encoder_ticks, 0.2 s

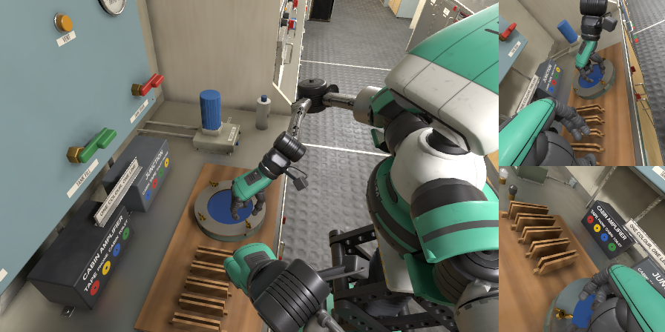R joints 78 43 -80 129 45 -72 58, 421 -4 87, 4 5 -100, 87 49 6, 21, tips 15 21 124, 15 73 125, 6 43 74, -10 40 65, -21 39 59. L joints 83 93 -58 127 119 -71 -27, 364 254 220, 0 0 -100, -46 89 0, 25, tips 15 -27 124, 23 -67 126, 6 -68 125, -10 -40 66, -22 -39 59. Torso joints 256. Base. Camera 366 493 722, 8 -73 -68, -99 -14 4
2930,2539,1142,3511,2560,1229,2711,21,15,21,124,15,73,125,6,43,74,-10,40,65,-21,39,59,2994,3106,1385,3492,3398,1238,1736,25,15,-27,124,23,-67,126,6,-68,125,-10,-40,66,-22,-39,59,256,0,0,2048

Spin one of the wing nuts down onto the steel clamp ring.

2937,2537,1150,3512,2574,1221,2707,21,15,21,124,15,72,125,6,44,74,-10,40,66,-21,39,59,2994,3106,1385,3492,3398,1238,1736,25,15,-27,124,24,-67,125,6,-68,125,-10,-41,65,-21,-39,59,256,0,0,2048
